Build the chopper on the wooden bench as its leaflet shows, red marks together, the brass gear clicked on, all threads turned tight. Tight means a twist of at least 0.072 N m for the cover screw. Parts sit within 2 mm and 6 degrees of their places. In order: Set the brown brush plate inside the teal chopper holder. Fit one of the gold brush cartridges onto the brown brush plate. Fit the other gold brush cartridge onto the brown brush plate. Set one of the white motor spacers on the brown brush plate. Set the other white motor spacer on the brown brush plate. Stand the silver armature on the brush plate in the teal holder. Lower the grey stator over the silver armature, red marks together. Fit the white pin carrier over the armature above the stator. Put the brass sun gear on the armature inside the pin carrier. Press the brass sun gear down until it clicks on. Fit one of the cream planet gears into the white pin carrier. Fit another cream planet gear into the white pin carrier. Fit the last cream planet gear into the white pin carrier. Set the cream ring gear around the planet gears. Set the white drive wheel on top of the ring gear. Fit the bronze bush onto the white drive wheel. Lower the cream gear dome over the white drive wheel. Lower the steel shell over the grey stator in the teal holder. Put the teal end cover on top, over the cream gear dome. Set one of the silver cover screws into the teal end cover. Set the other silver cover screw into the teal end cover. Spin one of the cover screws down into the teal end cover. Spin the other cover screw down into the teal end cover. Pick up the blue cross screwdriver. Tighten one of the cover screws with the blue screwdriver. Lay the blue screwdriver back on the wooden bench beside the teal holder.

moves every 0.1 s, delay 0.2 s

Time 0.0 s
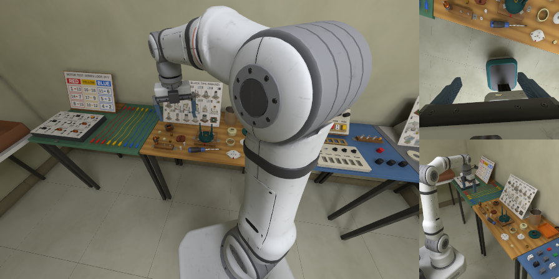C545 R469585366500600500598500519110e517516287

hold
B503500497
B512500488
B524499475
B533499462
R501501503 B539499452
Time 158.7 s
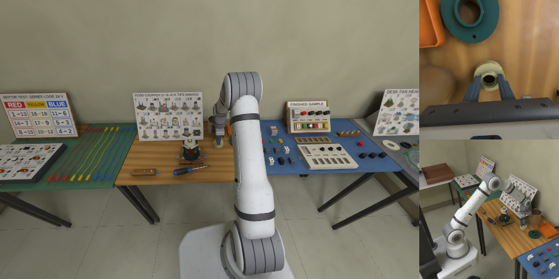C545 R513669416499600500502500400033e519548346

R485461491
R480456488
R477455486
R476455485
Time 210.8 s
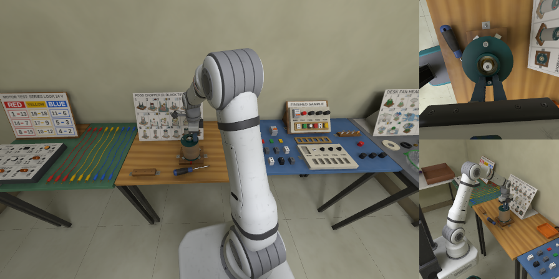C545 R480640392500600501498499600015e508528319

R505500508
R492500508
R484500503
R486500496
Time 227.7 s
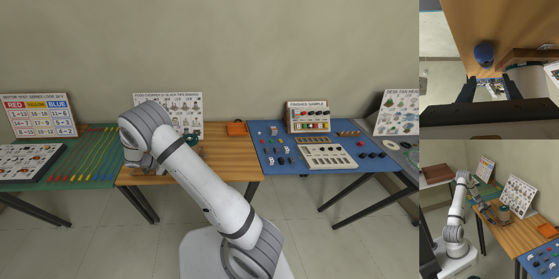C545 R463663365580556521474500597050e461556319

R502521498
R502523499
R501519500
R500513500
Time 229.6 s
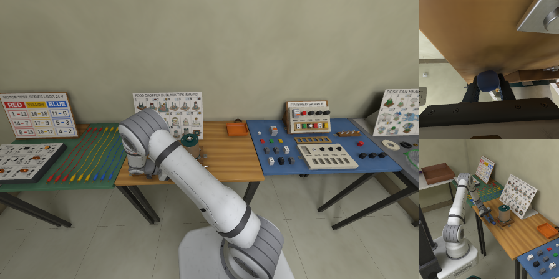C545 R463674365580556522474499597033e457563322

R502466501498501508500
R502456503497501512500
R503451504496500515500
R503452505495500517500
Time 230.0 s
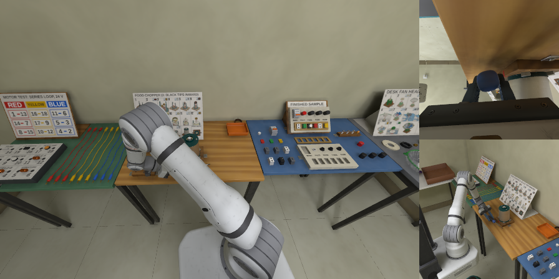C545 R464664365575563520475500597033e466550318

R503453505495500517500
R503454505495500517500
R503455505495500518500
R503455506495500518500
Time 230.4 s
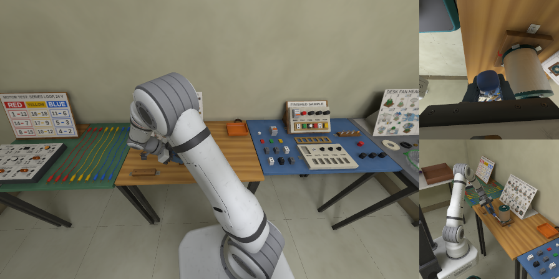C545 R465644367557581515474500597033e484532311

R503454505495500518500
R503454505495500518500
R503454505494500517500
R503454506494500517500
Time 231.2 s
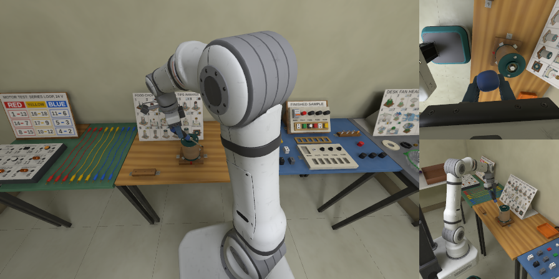C545 R467606372507600502474500597033e512518296

R512483519495500517500
R514489522495500518500
R516494525495500518500
R517498526495500518500
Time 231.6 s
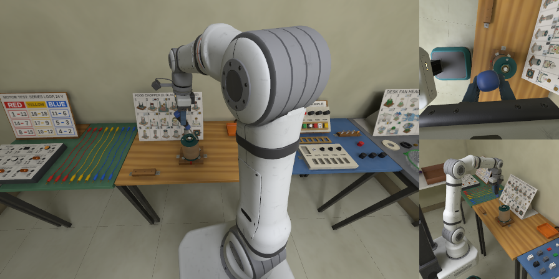C545 R471596379482598495474501597033e517518298

R517502526495500517500
R516506524496501516500
R511510517497501511500
R505511508499500506500
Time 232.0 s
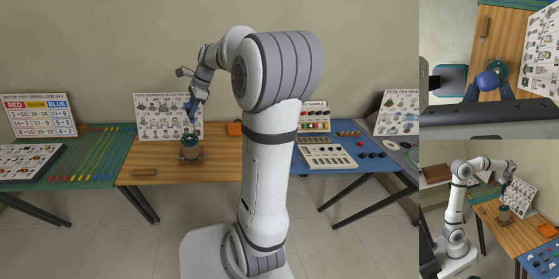C545 R479596389457589488474501597033e520522309

R501507502
hold
hold
hold
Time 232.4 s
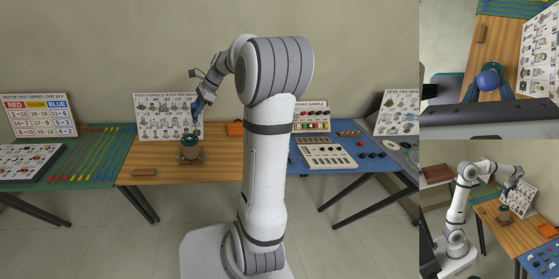C545 R481599393450585487474500597033e521523312

R500500499
R499503499
R499507500
R499507500
R500504500
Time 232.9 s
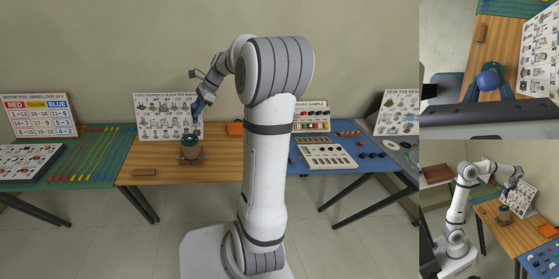C545 R481600393450586487474500597033e521523312

R500502500500501500500
R500502500500503500500
R500503500500506500500
R500503500500508500500
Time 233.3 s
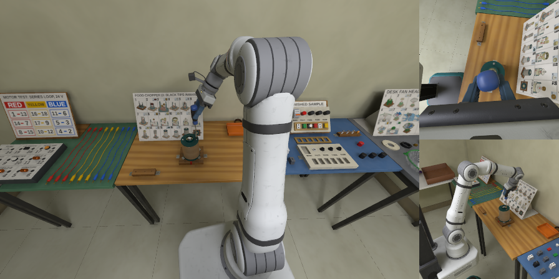C545 R480602393450586487475500597033e521523312

R500503501499509500500
R500503501499511500500
R501503501499514500500
R501502499500516500500
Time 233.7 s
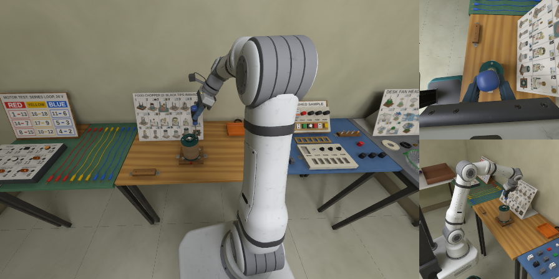C545 R480603393448585493487500599033e522522309

R500503499500517499500
R500503500499518499500
R500503500499518499500
R500503500499518499500
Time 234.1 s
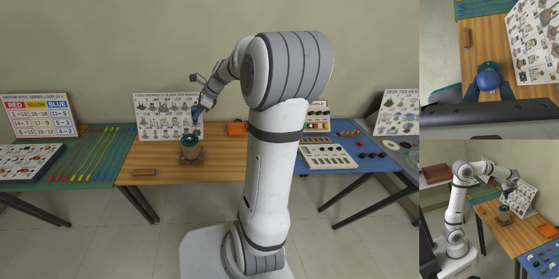C545 R480603393448585506511499599033e522519303

R499504500499518499500
R501504500499518500500
R501504500499518500500
R501504500499518500500
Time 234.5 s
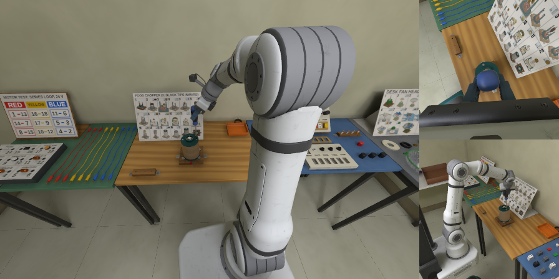C545 R480603394451585519536499593033e523517296

R500504500499518499500
R499504500499518499500
R499504500499518499500
R501504500499517500500
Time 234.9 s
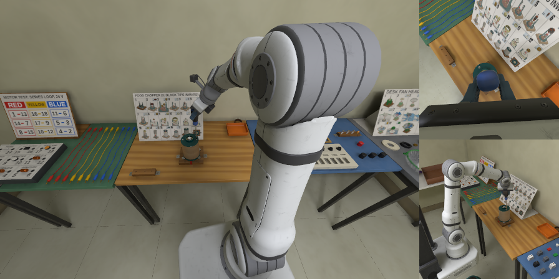C545 R481603394457585531559500581033e523516291

R500504500499514500500
R500504501498510500500
R500500500500499500500
R500500500
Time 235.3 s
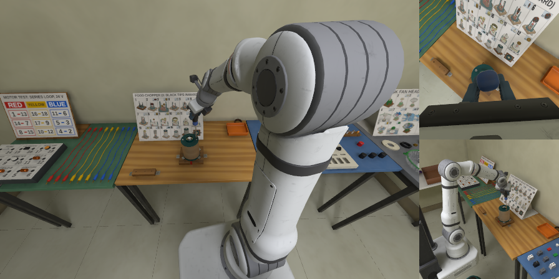C545 R481603394465585540575499567033e522516288

hold
hold
hold
hold
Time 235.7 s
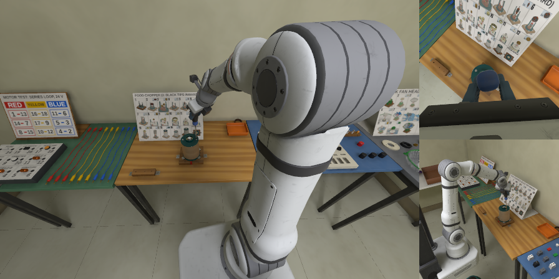C545 R481603393464585539573499568033e523516288

R500501501500502500500
R500502501500505500500
R500503501500509500500
R500504499501511500500
R500504499501511500500
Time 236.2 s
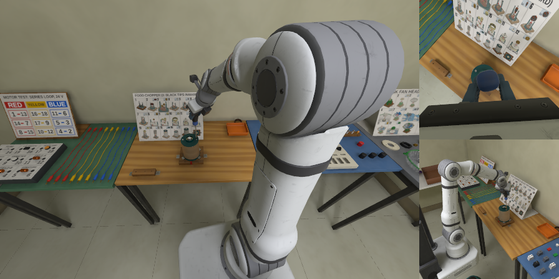C545 R481603394466585540576500565033e522516287

R500504500500509500500
hold
R500504501
hold
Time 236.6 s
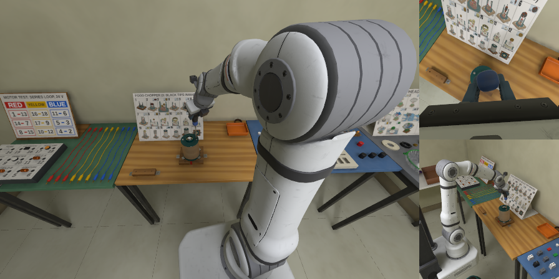C545 R481603393471585545584499555033e522515286

hold
R497496500
R494489500499500501500
R480483500499500501500
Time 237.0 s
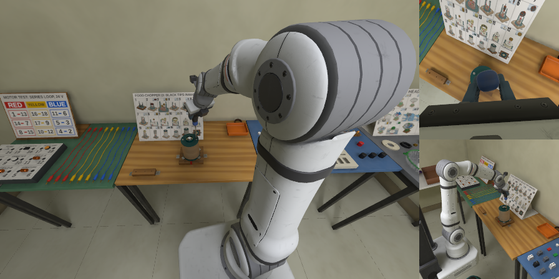C545 R481603393472585545584499555033e522515285

R467479498
R463491499499501500500
R467500501
R478506500499501500500
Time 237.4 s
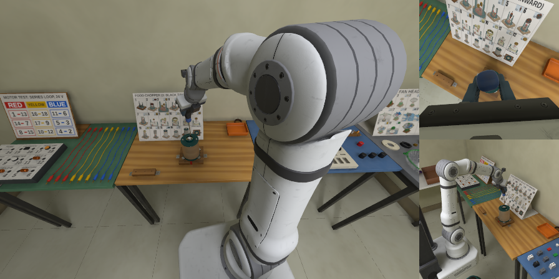C545 R469597393472585544584500554033e520516287

R488507499
R496505499
hold
hold
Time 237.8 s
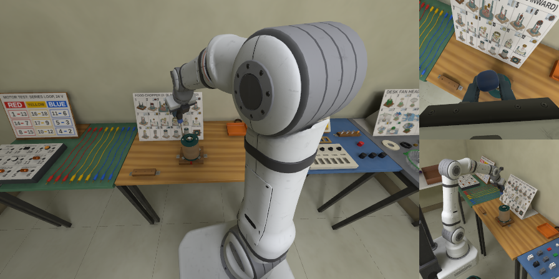C545 R463600393472586543585500553033e518516289

hold
R500501500
R499504500
R498506500
R498506500
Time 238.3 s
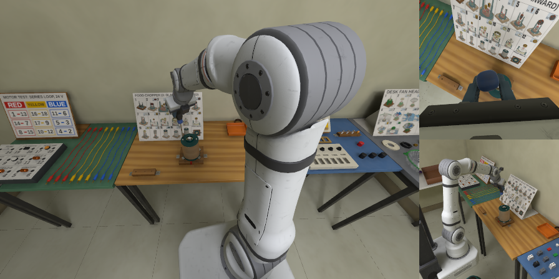C545 R463600393472586543585501553033e518516290

R499505500
R500504500500502500500
R501504500500504500500
R501505499500506500500
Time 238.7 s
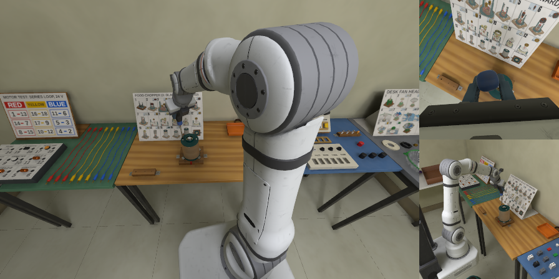C545 R462603393472586544585501553033e517517291

R501504499500507500500
R500504500499509499500
R500504500499511499500
R500504500499514499500
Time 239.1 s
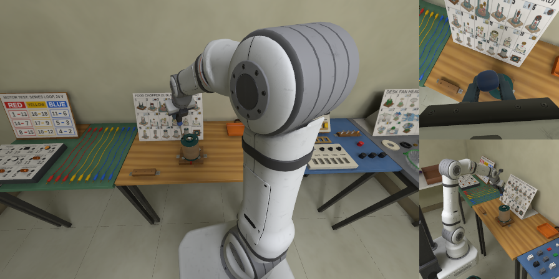C545 R463603393476585547589501545033e517516290

R501504500499516500500
R501504500499517500500
R501504500499518500500
R501504500499518500500
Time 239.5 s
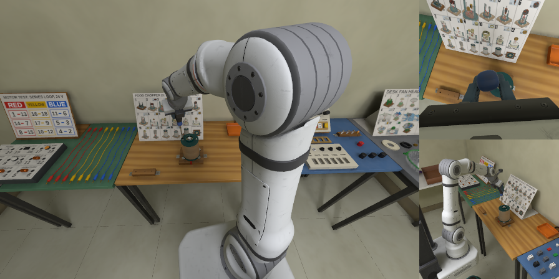C545 R463603393486585551597500526033e515517290

R501504500499519500500
R500504501499519500500
R500504501499518500500
R500500500500496500500
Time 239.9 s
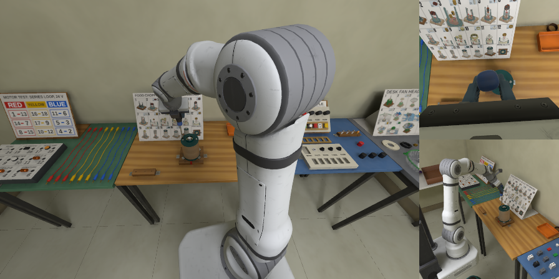C545 R463603393499585553600500501033e512517292

R500500500
hold
hold
hold
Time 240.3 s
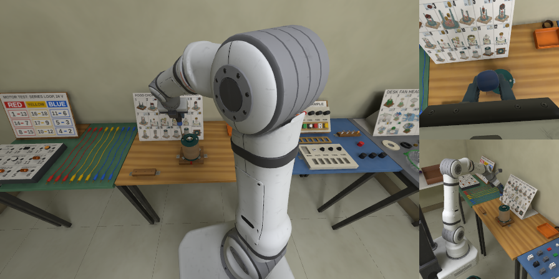C545 R463603393499585553600501501033e512517292

R500500499501501500500
R500501501500504500500
R500502500500507500500
R500503500500509500500
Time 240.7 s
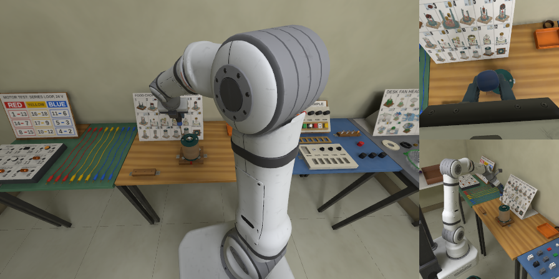C545 R463603393500585553600500500033e512517292

R500503501500510500500
R500503500500510500500
R500504501500508500500
hold
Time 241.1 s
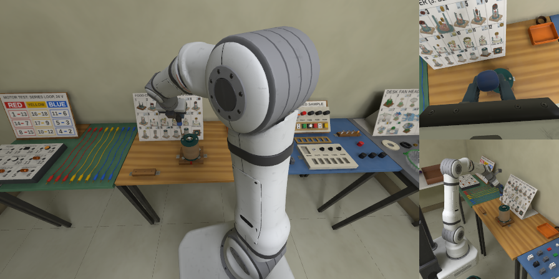C545 R463603393507585552599500488033e510518294

hold
hold
R500496498499499501500
R501488496497496502500
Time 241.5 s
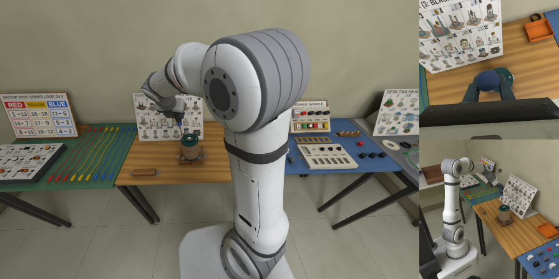C545 R462603393509585552599500483033e509518294

R501483491493491502500
R500485485490487501500
R498492484489485500500
R499496482489485500500
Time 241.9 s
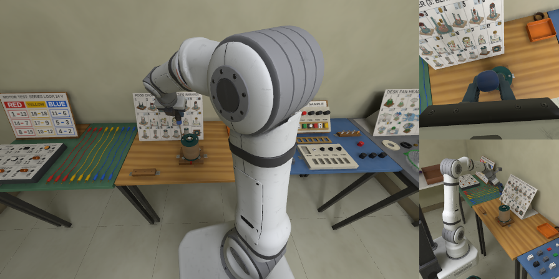C545 R463599391503588547600501492033e513517291

R499498481489485499500
R498500483488485498500
R498502484488485497500
R500504485488485497500
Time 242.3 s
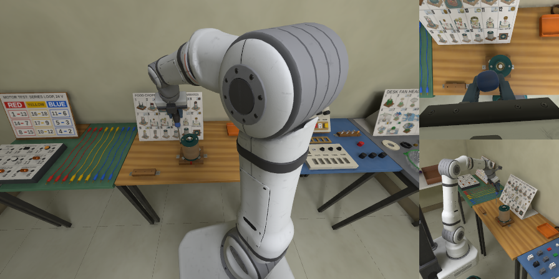C545 R462597383495595532599501514033e514517290

R502506484489485497500
R501509486489486496500
R500511489489486495500
R500512489490485495500
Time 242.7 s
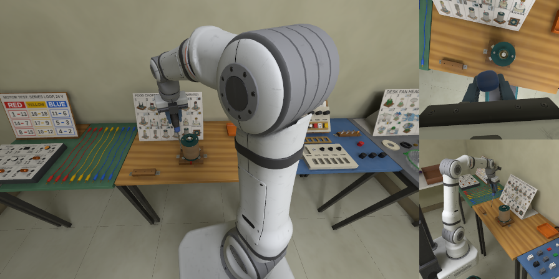C545 R462599376494599514594501535033e513517293

R500516490490485494500
R501517490491485494500
R500521493491485493500
R501522495491485493500
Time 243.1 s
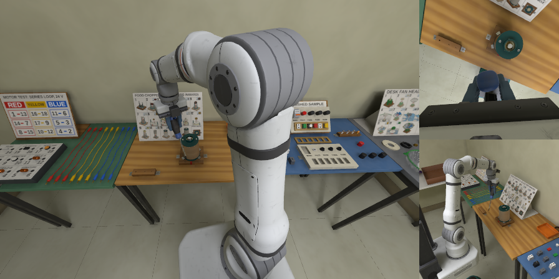C545 R462605372501600499584500555033e509519299

R501524496492486492500
R501525495493485492500
R501526496493485491500
R501526497493485491500
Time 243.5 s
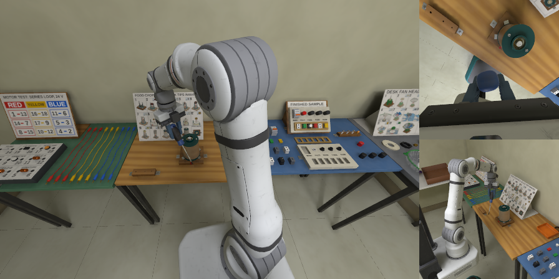C545 R462615370513598488570500571033e503523306

R501526497494485491500
R502526497494485491500
R501526496495485490500
R500527497496485489500
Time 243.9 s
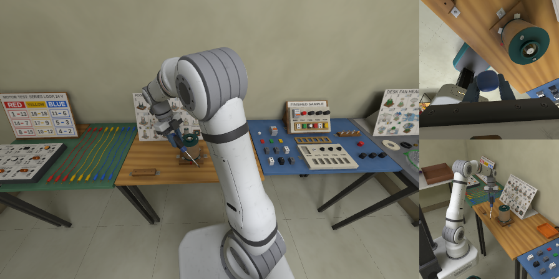C545 R463626368529594483552500585033e495529313

R500527498496485489500
R502525497497485490500
R502525498497485490500
R501526497498485489500
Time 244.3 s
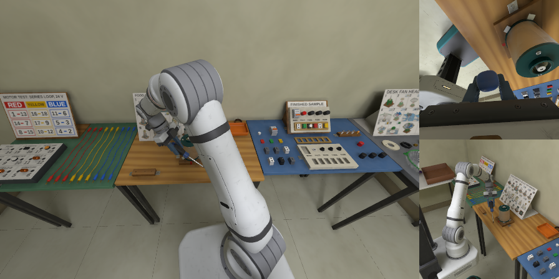C545 R463638367546587485532499595033e486535317

R500526498499485489500
R500526498499485489500
R501526498500485489500
R500527498500485489500
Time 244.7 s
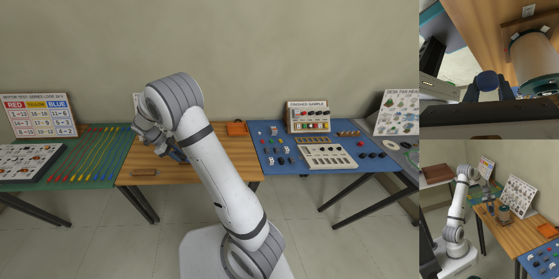C545 R464649366562579495510499599033e476543320

R500529497501485489500
R500532498502486488500
R500534498502487489500
R499533500502490491500
